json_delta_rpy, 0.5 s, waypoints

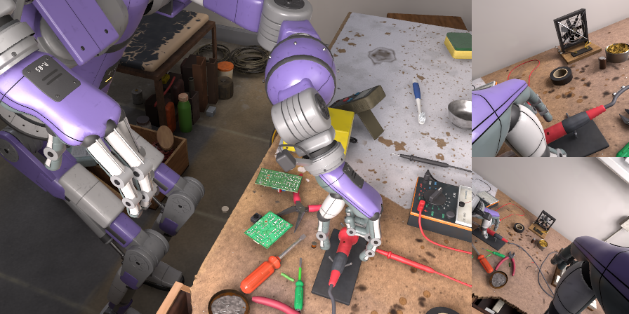R 369 -450 1068, 0 0 -100, 100 0 0, 96, tips 15 -12 123, 21 106 124, 4 106 125, -13 107 122. L 611 -218 803, 0 -25 -97, -100 -4 1, 29, tips 15 -17 124, 15 -77 125, 7 -44 73, -10 -41 65. Camera 649 -745 1413, -30 70 -64, 92 39 0

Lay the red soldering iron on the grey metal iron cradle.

{"left": {"position": {"x": -0.1, "y": 4.8, "z": 16.8}, "grip": 0.31, "thumb": {"thumb_x": 0.3, "thumb_y": 0.5, "thumb_z": 0.5}, "index": {"index_x": 0.0, "index_y": -0.1, "index_z": 0.0}, "middle": {"middle_x": 0.0, "middle_y": 0.5, "middle_z": 0.9}, "ring": {"ring_x": 0.0, "ring_y": 0.3, "ring_z": 1.4}}}
